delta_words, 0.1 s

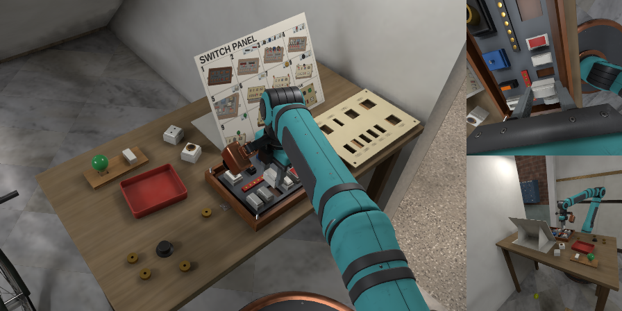R 114 783 680, -1 100 0, 62 0 -79, 43. Base. Camera 1710, 1 72 69, 100 -2 0

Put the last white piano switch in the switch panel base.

R right 12 down 31 away 2 tipaway 0 close 9 B500500500
